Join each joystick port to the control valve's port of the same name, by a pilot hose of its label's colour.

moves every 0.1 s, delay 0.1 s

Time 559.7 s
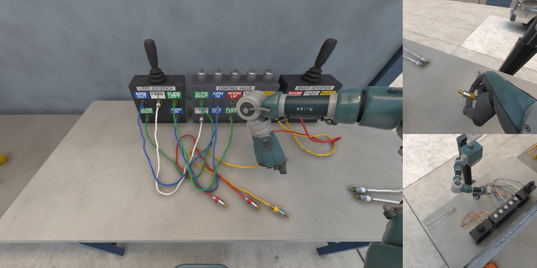C547 R562609323545588517512513402002t518534606i518559608m506544563r490542556l478542551e594537295 E500547

R491498529506469502500
R491499527505469503500t502514493i503485491
R492500525505468503500t502517491i504483489
R493501524505468504500t502519489i504481487
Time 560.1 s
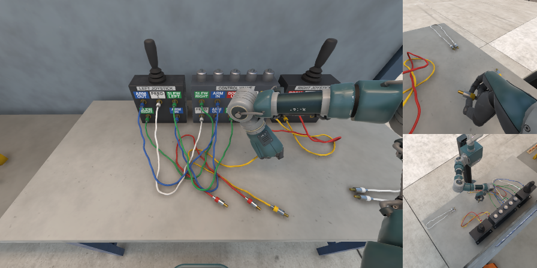C547 R558608336529587541554521418003t518534606i518559608m506545562r490543556l478542551e591534297 E500547

R493501523504468504500t503522486i505478484e511496490
R493501522503468505500t504524484i506477482e513497488
R493501523503467505500t504527481i506475480
R493502525502468506500
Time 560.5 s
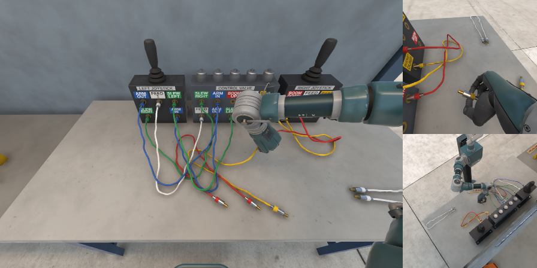C547 R554609347501585553583529453002t518534605i518558607m506545562r490543556l478542551e594533294 E500547

R492503528502468506500t504526482
R491505532501473505500
R491509538501483503500
R492513538500492502500e485506516
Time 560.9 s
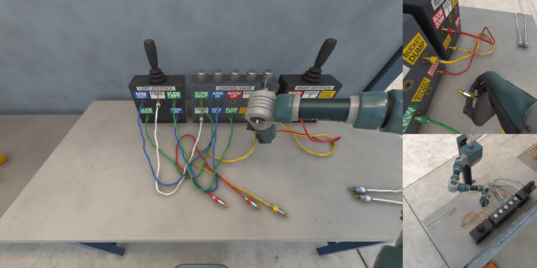C547 R550610359471582549593536493002t518535605i518558607m506545562r490543556l478542551e599536290 E500547

R494515532
R497514523
R499511514
R500507507t503525483i506475481
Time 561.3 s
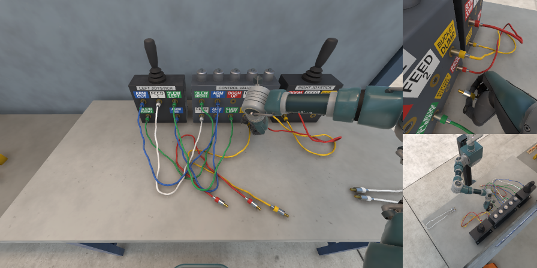C547 R548616373467582546593538500002t518535605i518558607m506545562r490543556l478542551e594538295 E500547

Rt502521487i505478485m500501499r500501499l500501499
R499500500t502517490i504482488m500501498r500501498l500501498
Rt501513493i503485491
Rt501511494i503487492
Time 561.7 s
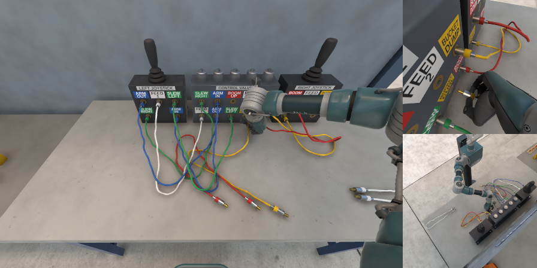C547 R548618375467582547593538500002t518535605i518558607m506546561r490544555l478543550e592540297 E500547

R499501501499500500500m500499501r500500501l500500501
R498503505497500500500
R497503507495501500500
R497502507496501500500
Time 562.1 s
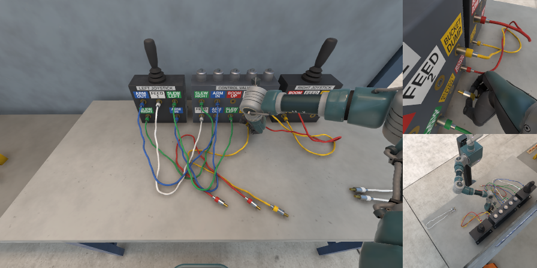C547 R548619376466583545593538499003t518534606i518558607m506545561r490544555l478543550e591540298 E500547

R498500506
R499500505
R499499504
R499499504
